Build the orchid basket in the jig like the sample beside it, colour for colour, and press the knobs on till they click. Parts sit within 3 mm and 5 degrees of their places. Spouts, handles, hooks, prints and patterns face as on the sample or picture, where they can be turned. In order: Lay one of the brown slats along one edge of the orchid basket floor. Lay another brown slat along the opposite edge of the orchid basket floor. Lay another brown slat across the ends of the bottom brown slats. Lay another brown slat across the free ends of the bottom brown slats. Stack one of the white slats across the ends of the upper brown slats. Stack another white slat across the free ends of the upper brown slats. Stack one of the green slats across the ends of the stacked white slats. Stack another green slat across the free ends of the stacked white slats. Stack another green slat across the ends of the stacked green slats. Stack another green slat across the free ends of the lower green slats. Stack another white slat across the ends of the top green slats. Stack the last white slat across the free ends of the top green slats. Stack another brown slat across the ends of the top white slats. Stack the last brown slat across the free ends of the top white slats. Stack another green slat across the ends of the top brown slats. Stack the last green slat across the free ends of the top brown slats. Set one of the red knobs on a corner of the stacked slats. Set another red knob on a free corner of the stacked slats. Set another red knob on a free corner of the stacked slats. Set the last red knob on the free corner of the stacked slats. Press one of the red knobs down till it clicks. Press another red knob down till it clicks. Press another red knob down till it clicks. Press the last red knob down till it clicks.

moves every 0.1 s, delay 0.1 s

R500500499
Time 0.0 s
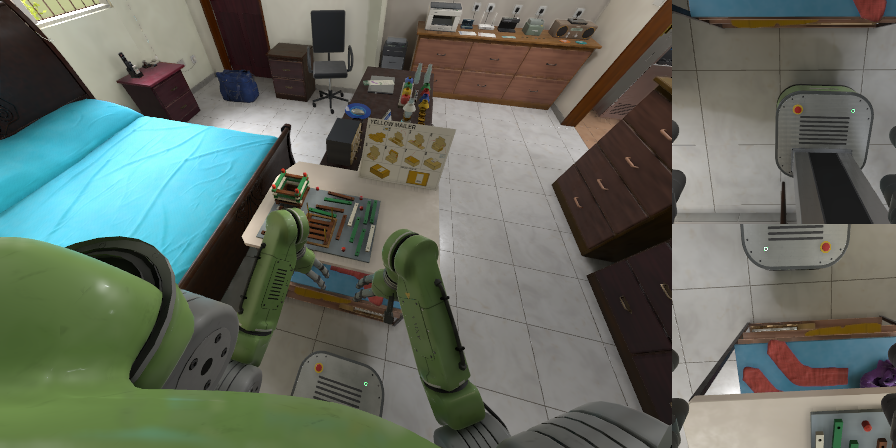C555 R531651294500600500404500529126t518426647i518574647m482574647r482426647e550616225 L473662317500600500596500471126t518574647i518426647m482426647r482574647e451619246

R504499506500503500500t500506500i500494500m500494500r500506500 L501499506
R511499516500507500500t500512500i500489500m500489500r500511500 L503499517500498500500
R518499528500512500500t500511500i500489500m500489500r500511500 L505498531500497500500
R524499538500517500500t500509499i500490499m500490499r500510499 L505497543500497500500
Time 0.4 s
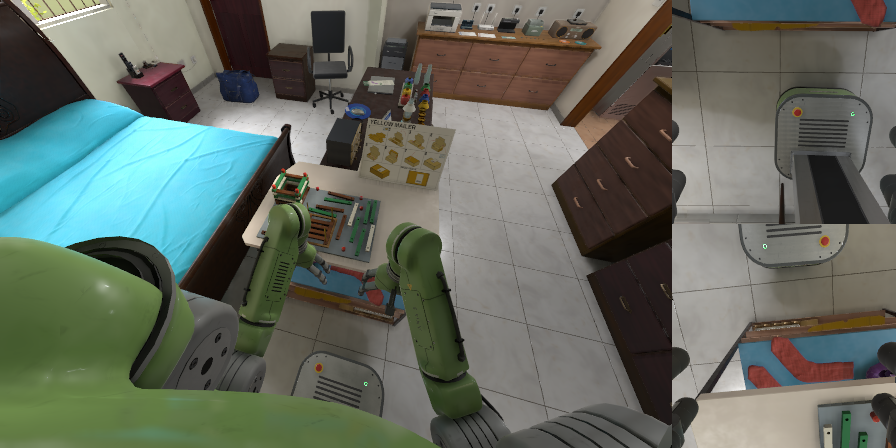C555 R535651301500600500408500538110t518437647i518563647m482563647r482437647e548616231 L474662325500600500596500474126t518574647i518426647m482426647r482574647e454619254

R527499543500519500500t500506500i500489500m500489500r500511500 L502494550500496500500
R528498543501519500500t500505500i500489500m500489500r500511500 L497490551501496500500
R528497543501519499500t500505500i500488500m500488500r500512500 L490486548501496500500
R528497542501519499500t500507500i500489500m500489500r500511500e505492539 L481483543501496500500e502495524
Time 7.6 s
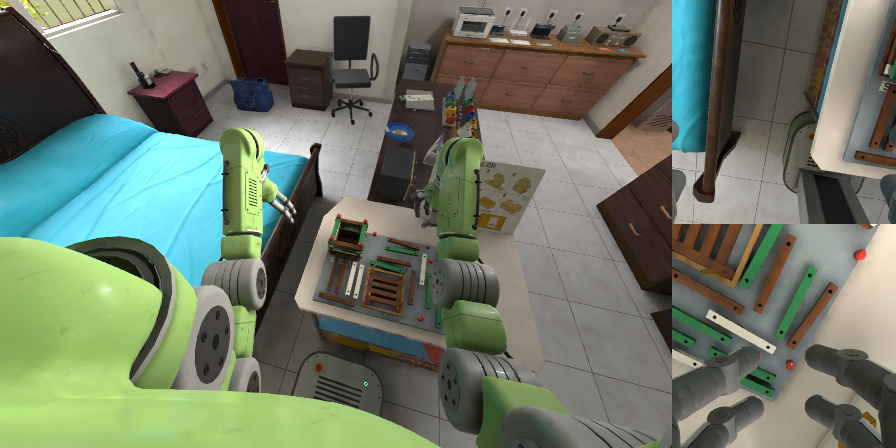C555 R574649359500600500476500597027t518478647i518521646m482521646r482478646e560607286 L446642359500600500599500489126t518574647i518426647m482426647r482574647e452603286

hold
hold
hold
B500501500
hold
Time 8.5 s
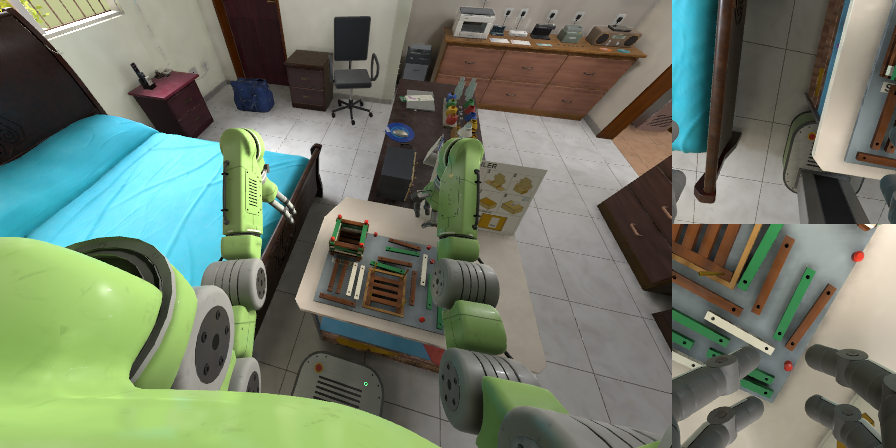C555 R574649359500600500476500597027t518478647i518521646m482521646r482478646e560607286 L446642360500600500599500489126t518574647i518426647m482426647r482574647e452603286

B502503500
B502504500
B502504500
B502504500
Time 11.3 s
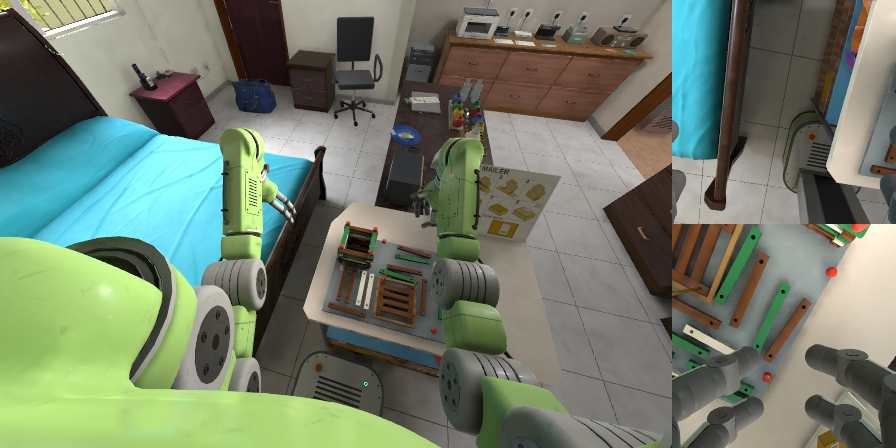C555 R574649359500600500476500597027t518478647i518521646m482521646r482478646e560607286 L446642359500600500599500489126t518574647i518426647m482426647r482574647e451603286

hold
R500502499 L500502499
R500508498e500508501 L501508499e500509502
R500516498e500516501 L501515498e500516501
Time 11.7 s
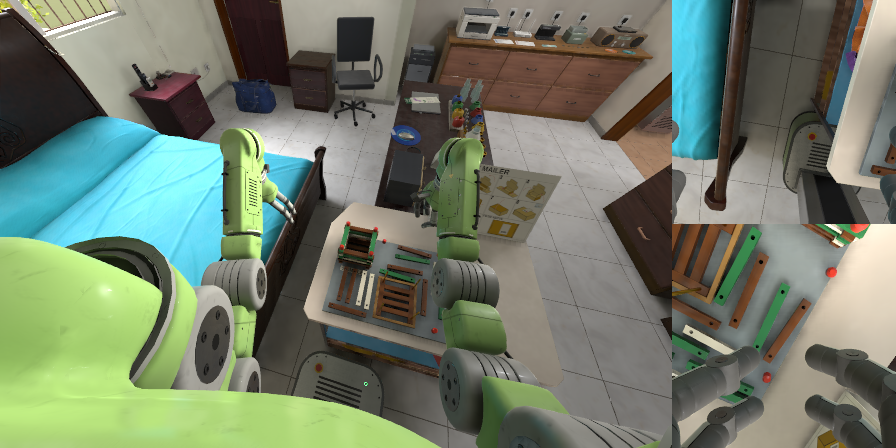C555 R574650359500600500476500597027t518478647i518521646m482521646r482478646e560609286 L446643360500600500599500489126t518574647i518426647m482426647r482574647e452605286

R500523498e500521501 L500522498e500522501
R501523499e501522501 L500524499e500524501
R501523499e501523502 L500523499e500524502
R500520499e500522502 L500520499e500522502
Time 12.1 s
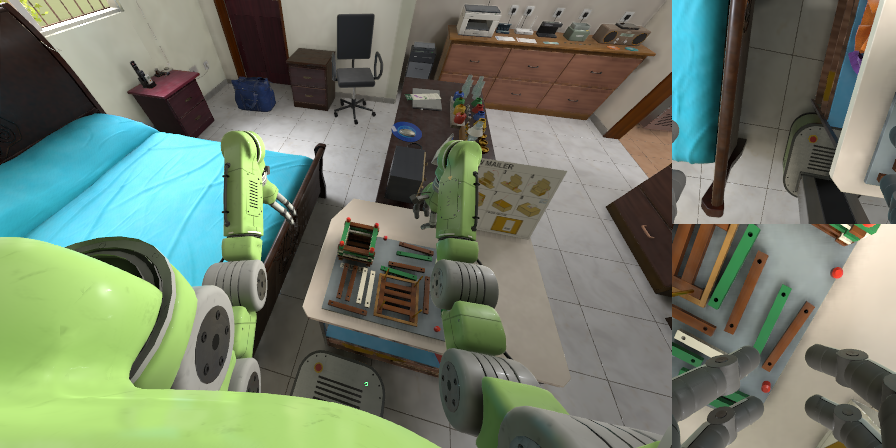C555 R574651359500600500476500597027t518478647i518521646m482521646r482478646e560608286 L446644359500600500599500489126t518574647i518426647m482426647r482574647e452605286

R500519499e500521502 L500519499e500521502
R500519499e500520502 L501520498e500521501
R500517498e500519501 L501517498e500519501
R500510498e500513502 L500510499e500513503
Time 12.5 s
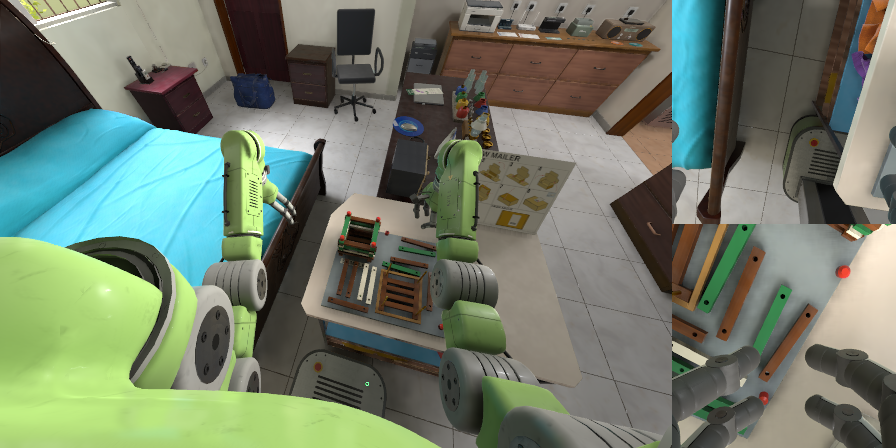C555 R574651359500600500476500597027t518478647i518521646m482521646r482478646e560609286 L446644359500600500599500489126t518574647i518426647m482426647r482574647e452605286

L500503499e500505503
Le500501502
hold
hold
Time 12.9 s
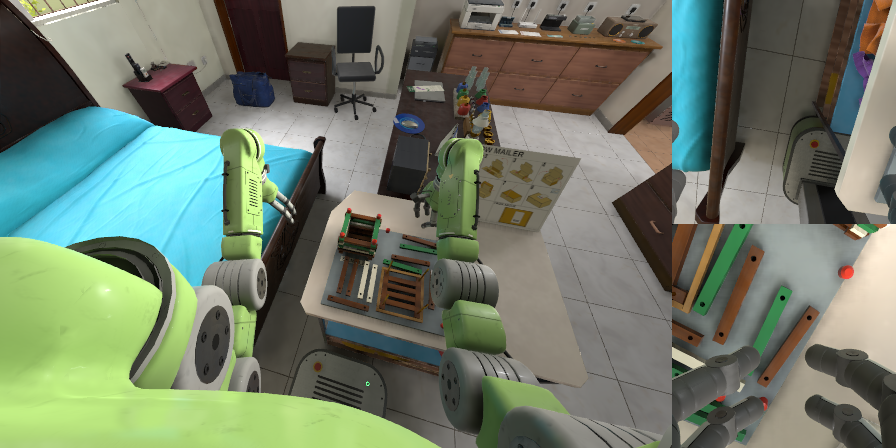C555 R574650359500600500476500597027t518478647i518521646m482521646r482478646e560608286 L446643360500600500599500489126t518574647i518426647m482426647r482574647e452604286

hold
R502510501500506500500
R503520503500512500500
R503526504500515500500
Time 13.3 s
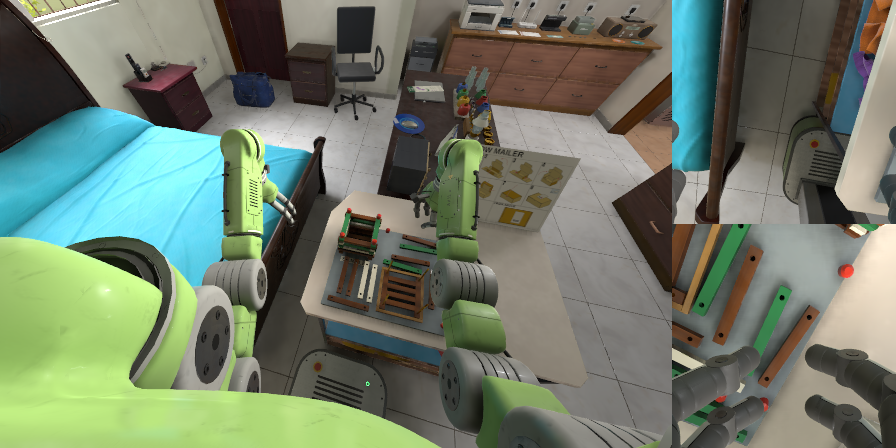C555 R575654360500600500484500599027t518478647i518521646m482521646r482478646e561610287 L446643360500600500599500489126t518574647i518426647m482426647r482574647e452604286

R503528505501517500500
R503529505501518500500
R503529504501517500500
R503528504501517500500
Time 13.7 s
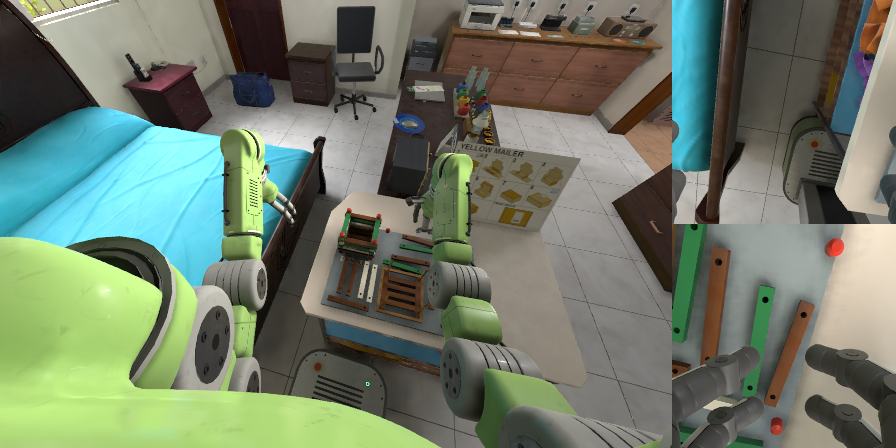C555 R576665363500600500507500600028t518478647i518521646m482521646r482478646e561615288 L446643359500600500599500489126t518574647i518426647m482426647r482574647e452604286

R503528504500517500500
R503526504500516500500
R502521504501513500500
R501512501501507500500
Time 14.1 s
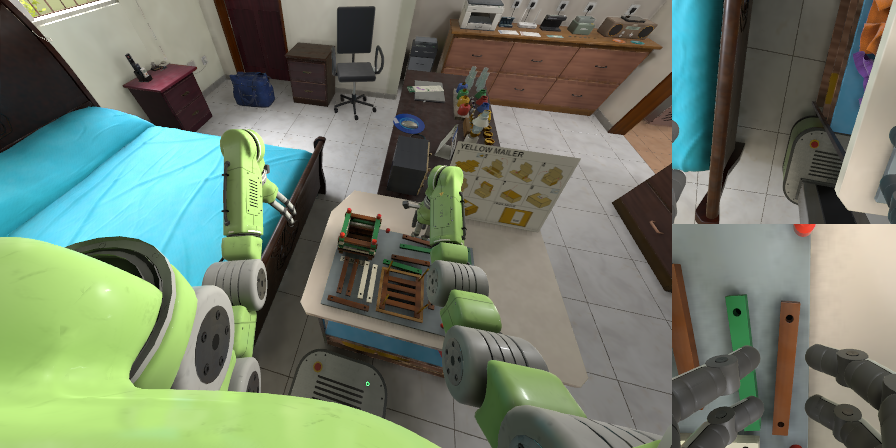C555 R577679365500600499533501594028t518478647i518521646m482521646r482478646e562616290 L446643359500600500599500489126t518574647i518426647m482426647r482574647e452604286

hold
hold
R500498499501500500500
hold
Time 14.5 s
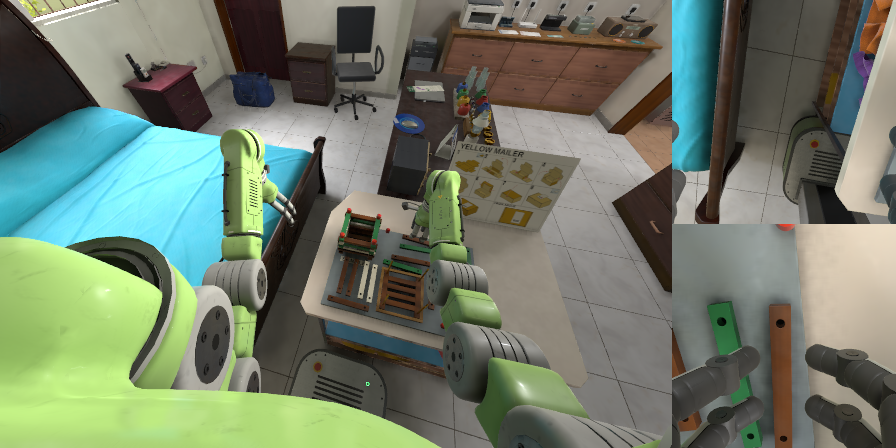C555 R577680365500600500535500594028t518478647i518521646m482521646r482478646e562616289 L446643359500600500599500489126t518574647i518426647m482426647r482574647e452604286

R501500499
R503504499
R506508499
R508510498500501500500
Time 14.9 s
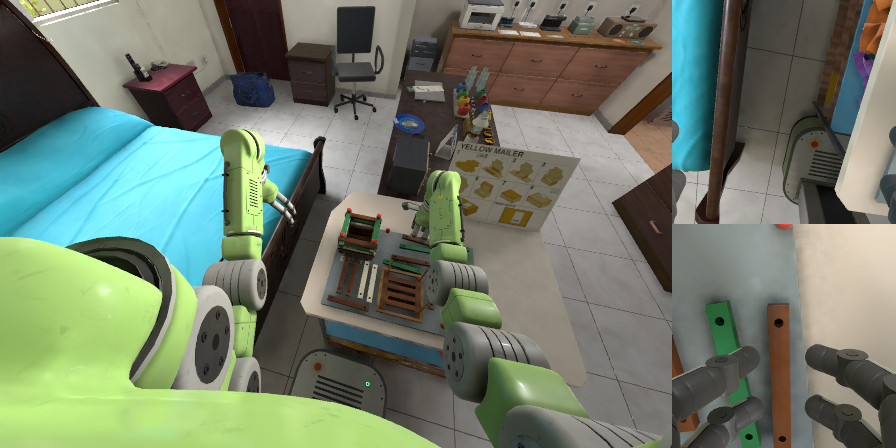C555 R578681365500600500535500594028t518478647i518521646m482521646r482478646e562616290 L446643360500600500599500489126t518574647i518426647m482426647r482574647e452604286

R508511498
R505510499
R501509499
R500507499
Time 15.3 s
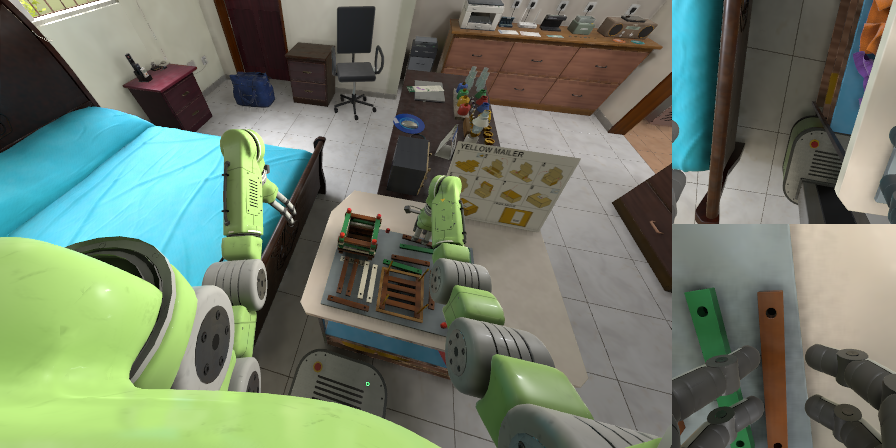C555 R581686365500600500536500593028t518478647i518521646m482521646r482478646e563616290 L446643359500600500599500489126t518574647i518426647m482426647r482574647e452604286

R500507498
R500506498
R500504498
R500503499
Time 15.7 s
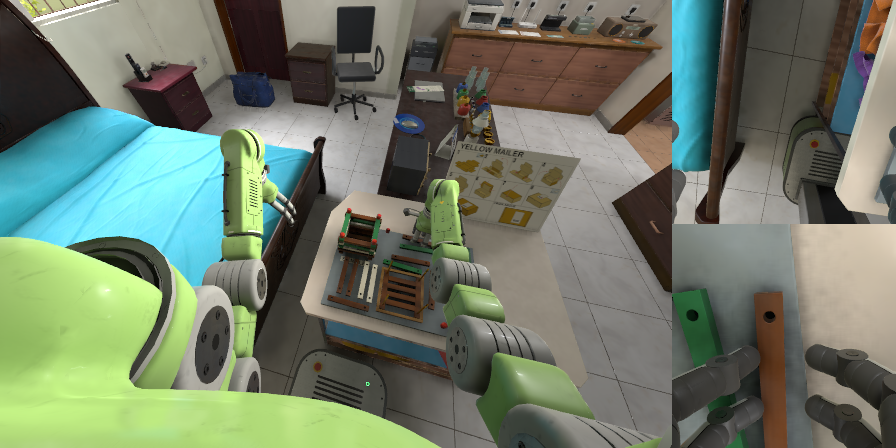C555 R581689365500600500536500593028t518478647i518521646m482521646r482478646e564616290 L446643360500600500599500489126t518574647i518426647m482426647r482574647e452604286

hold
R500499499
hold
hold
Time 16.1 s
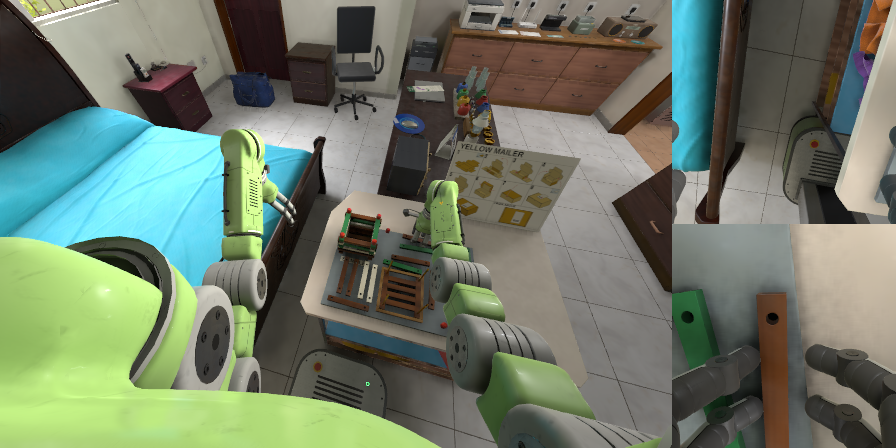C555 R581690365500600500536500593028t518478647i518521646m482521646r482478647e563616290 L446643359500600500599500489126t518574647i518426647m482426647r482574647e452604286

R500501498
R500503499
R500502499
hold
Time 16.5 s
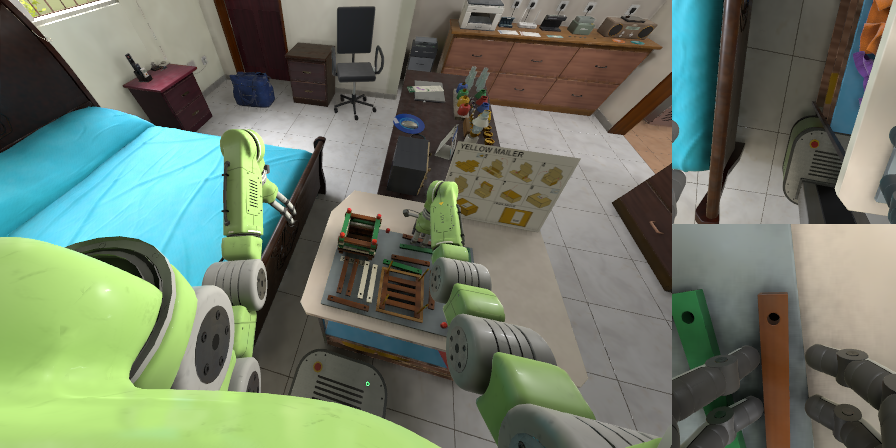C555 R581690366500600500536500593028t518477647i518521646m482521646r482477646e564616291 L446643360500600500599500489126t518574647i518426647m482426647r482574647e452604286

hold
R501501498t500505500i500496500m500496500r500504500
R501500498
Rt500505500i500496500m500496500r500505500
Rt500506500i500496500m500501500r500505500
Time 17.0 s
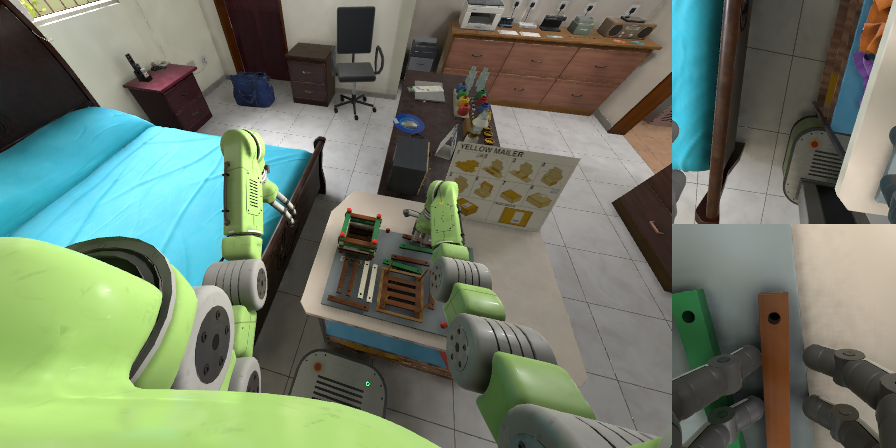C555 R581690365500600500536500593021t518481647i518518646m482519647r482481646e564616291 L446643360500600500599500489126t518574647i518426647m482426647r482574647e452604286

Rt500506500i500496500m500501500r500504500
Ri500496500r500505500
R501500499t500508497i500491497m500488497r500510497
R501498499t500514494i500482492m500478492r500518492
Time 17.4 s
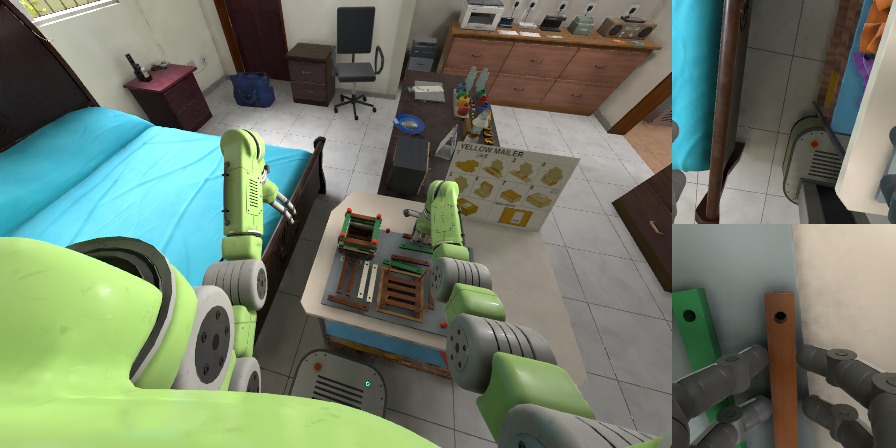C555 R581690366500600500536500593015t518484647i518515647m482519647r482485647e564616291 L446643360500600500599500489126t518574647i518426647m482426647r482574647e452604287

R500490499500496500500t500517492i500476488m500475489r500521489
R500481499500492500500t500515493i500478489m500480491r500519490
R500478498501487500500t500513494i500480491m500481492r500518492
R499480497500483500500i500481491m500482492
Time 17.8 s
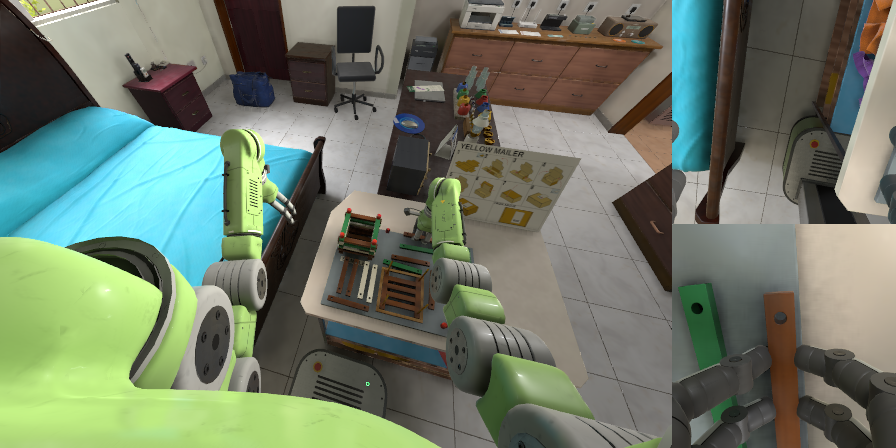C555 R581685365500600500528500596011t518486646i518514646m482515646r482487645e563616289 L446643359500600500599500489126t518574647i518426647m482426647r482574647e451604286

R499482497500481499500i500480491
R499482496500481500500
R499483494499481500500
R498483493500481500500
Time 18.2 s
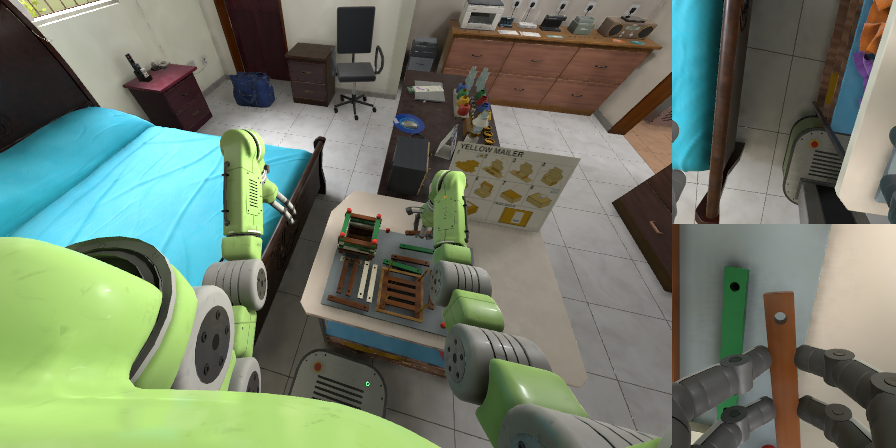C555 R581677364500600500499500600011t518486646i518514646m482515646r482487646e563616288 L446643360500600500599500489126t518574647i518426647m482426647r482574647e452604286

R497485490500481500500
R496486489500481500500
R495487488499481500500
R495488487499481500500
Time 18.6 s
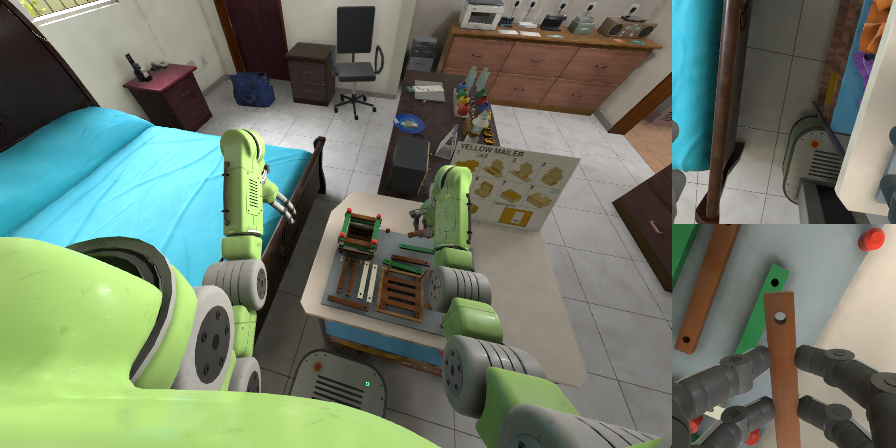C555 R579670360500600501467499594011t518486646i518514646m482515646r482487646e562618285 L446643360500600500599500489126t518574647i518426647m482426647r482574647e452604286

R496489486500481500500
R496490485500481500500
R495491484499481500500
R494492484499481500500
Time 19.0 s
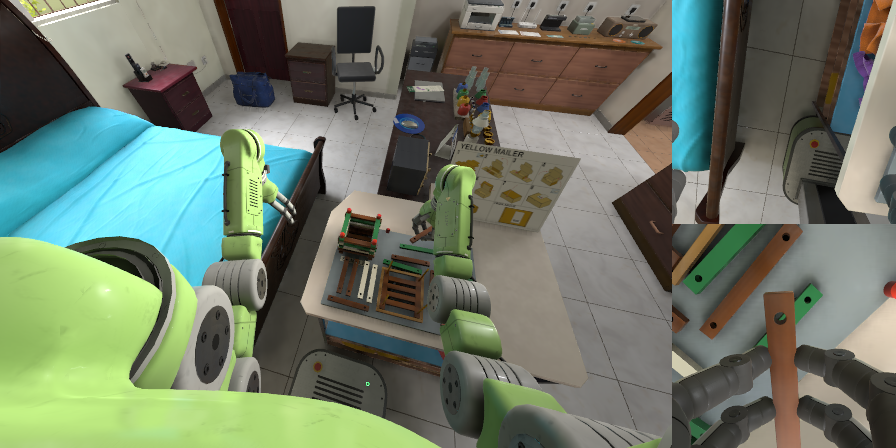C555 R577666354500600501441500581011t518486646i518514646m482515646r482487646e560619280 L446643360500600500599500489126t518574647i518426647m482426647r482574647e452604286

R494492484500482500500
R495493484500482500500
R495494484499481500500
R494494484499481500500
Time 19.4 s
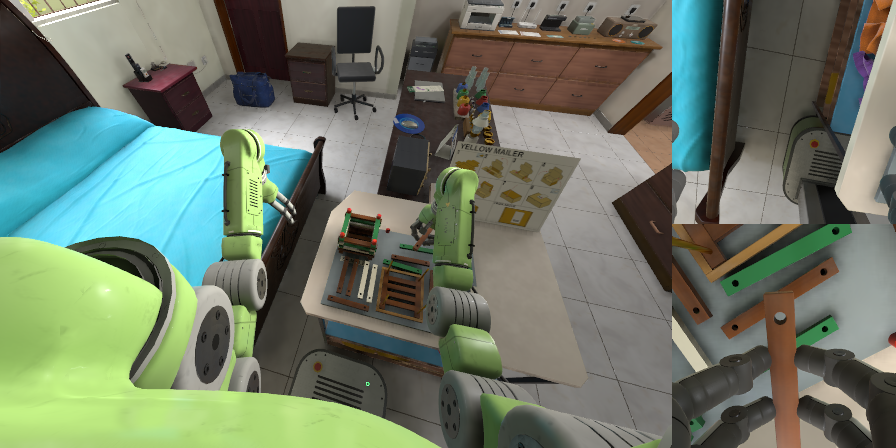C555 R574663347500600501421500561011t518486646i518514646m482515646r482487646e559620274 L446643360500600500599500489126t518574647i518426647m482426647r482574647e452604286

R494495483500481500500
R494496483500481500500
R494495483499481500500
R494495483499481500500
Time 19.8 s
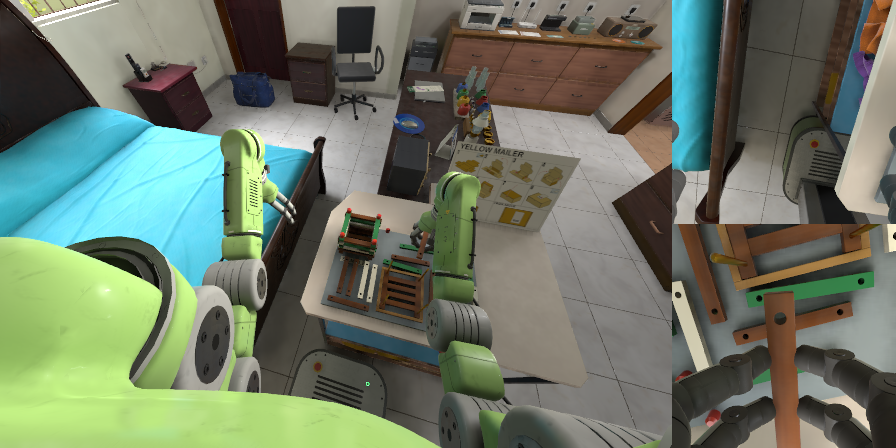C555 R572661341500600501408500540011t518486646i518514646m482515646r482487646e557620267 L446643360500600500599500489126t518574647i518426647m482426647r482574647e452604286

R494496484500481500500
R494496484500481500500
R494495483499481500500
R494495483499481500500
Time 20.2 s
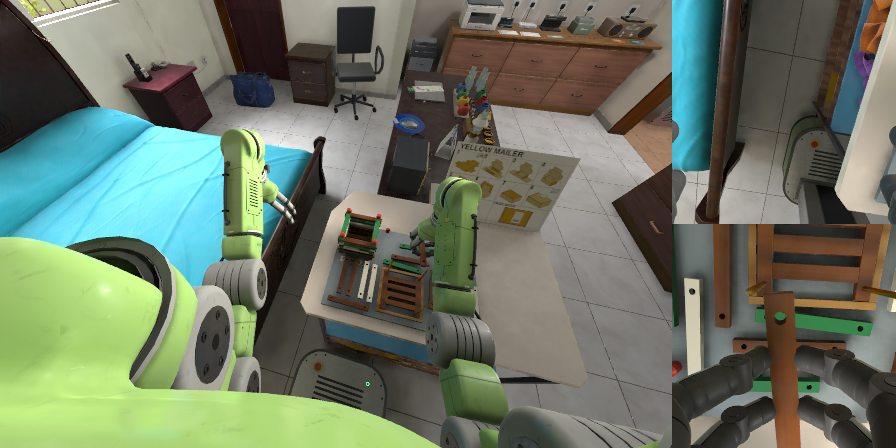C555 R569659334500600500400500508011t518486646i518514646m482515646r482487646e555619261 L446643360500600500599500489126t518574647i518426647m482426647r482574647e452604286

R494496483500482500500
R494496483500482500500
R494496483500481500500
R494496483499481500500
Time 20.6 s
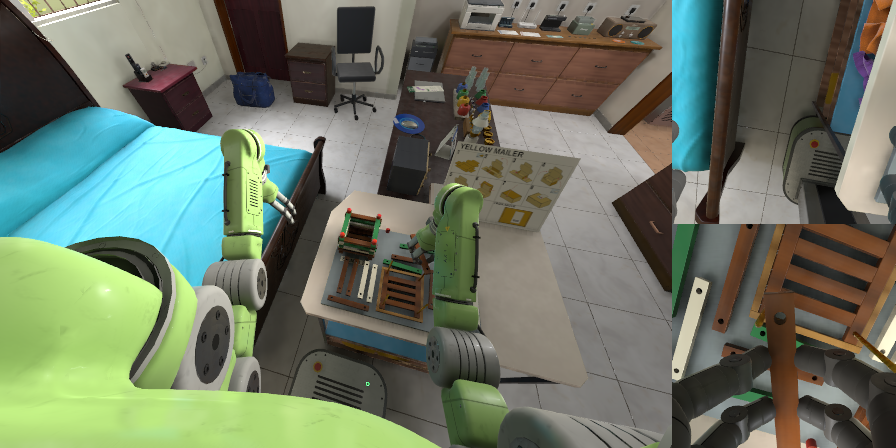C555 R566657327500600501402500479011t518486646i518514646m482515646r482487646e553618254 L446643360500600500599500489126t518574647i518426647m482426647r482574647e452604287

R494496483499481500500
R494496484500481500500
R494496484500482500500
R494496483499482500500
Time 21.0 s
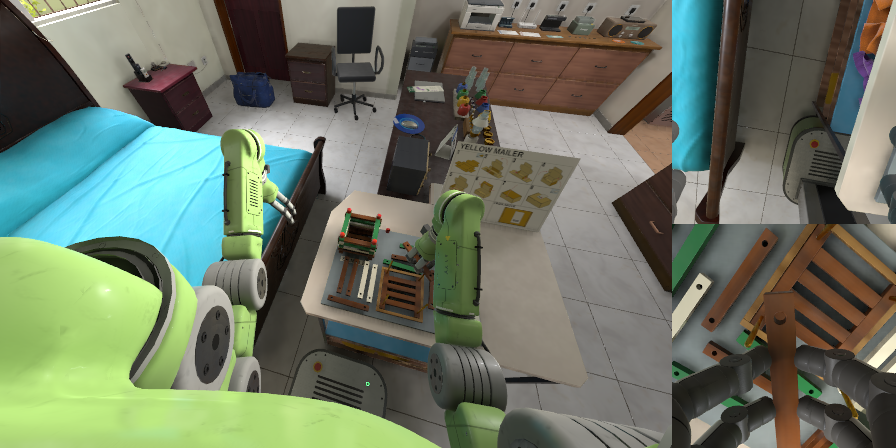C555 R563656321500600501411501455011t518486646i518514646m482515646r482487646e552616247 L446643360500600500599500489126t518574647i518426647m482426647r482574647e452604287

R494496483499481500500
R494497483500481500500e498501486
R494498483500481501500e498504486
R494499482500481500500e498502486
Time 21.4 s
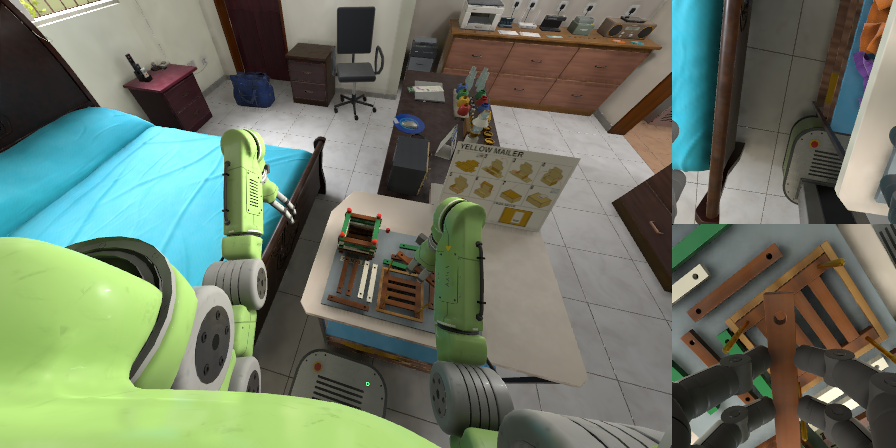C555 R561654314500600501427501432011t518486646i518514646m482515646r482487646e550615240 L446642360500600500599500489126t518574647i518426647m482426647r482574647e452604287

R494499483500481500500e498502486
R494501483499481500500e498502486
R494503483499482500500e498501486
R494505484500482500500t500512495m500481492e498504486 Le500499501
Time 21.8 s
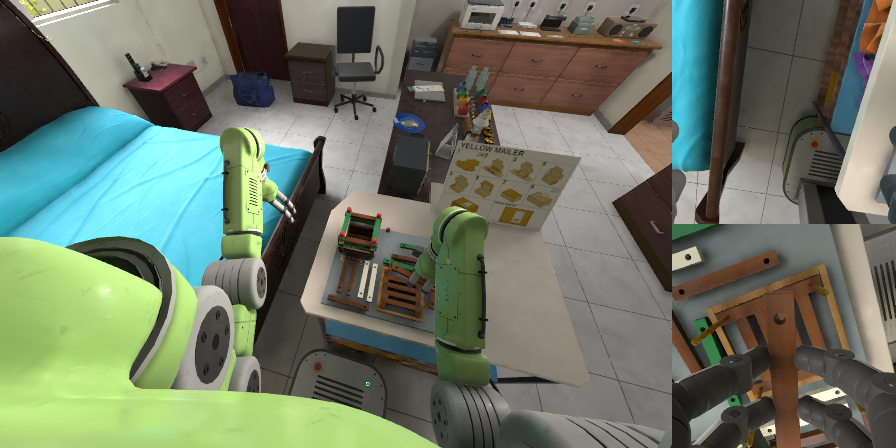C555 R558654307500600500450500414011t518486646i518514646m482515646r482487646e549616233 L446642360500600500599500489126t518574647i518426647m482426647r482574647e452604287

R496509488500482500500
R498511492500483500500
R499508495500490500500
hold
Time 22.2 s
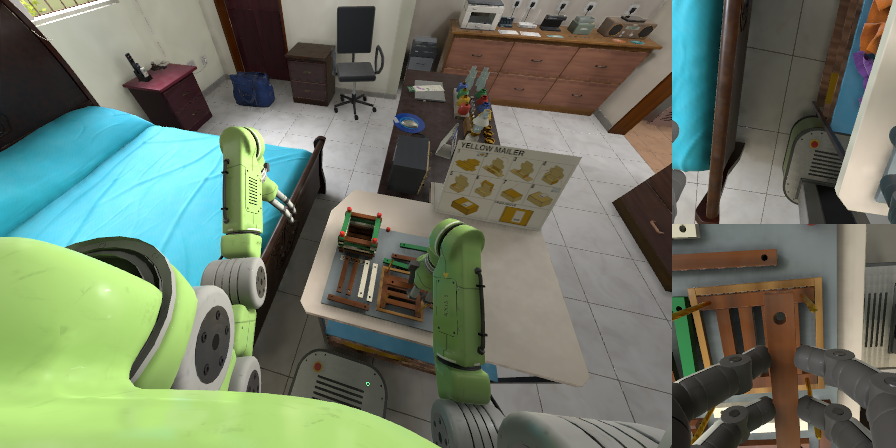C555 R556657302500600500474501403011t518486646i518513646m482515646r482487646e549618229 L446641360500600500599500489126t518574647i518426647m482426647r482574647e452603287

hold
hold
R498500494500502500500
R496502489499504501500
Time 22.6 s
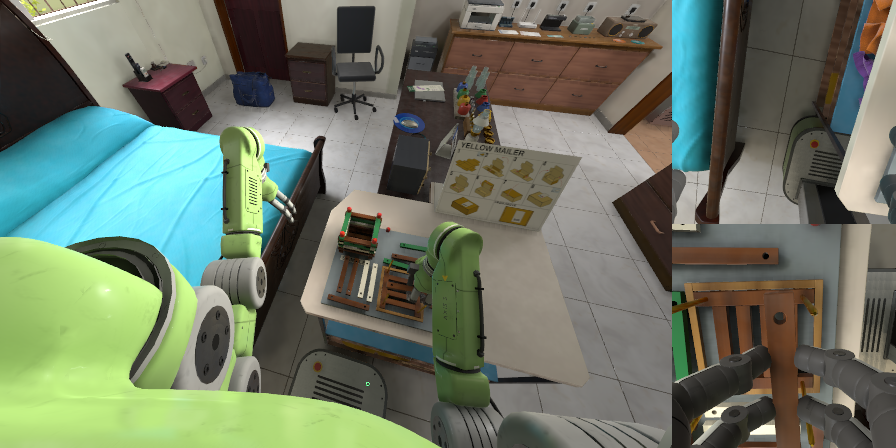C555 R556657302500600500473501404011t518486646i518513646m482515646r482487646e549618228 L446642360500600500599500489126t518574647i518426647m482426647r482574647e452603287

R496503487
R497503488500501500500
R498506492
R499508497
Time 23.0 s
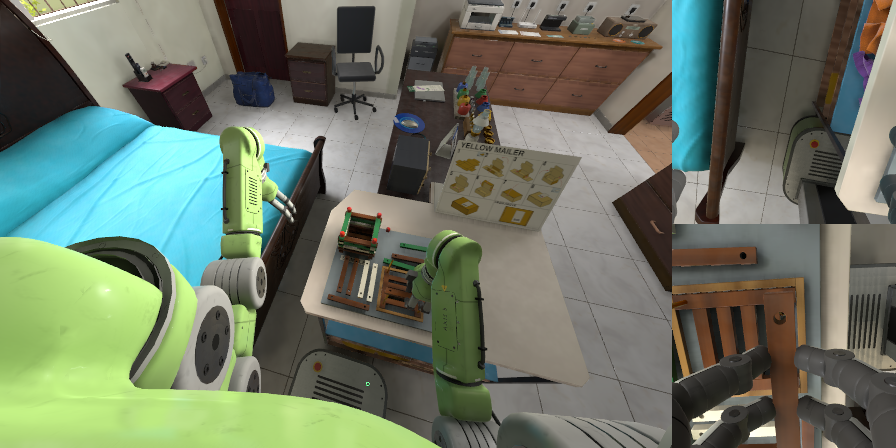C555 R554659297500600500470500405011t518486646i518513646m482515646r482487646e548619224 L446641360500600500599500489126t518574647i518426647m482426647r482574647e452603287

R500512499
R500516499
R500526499
R500535499
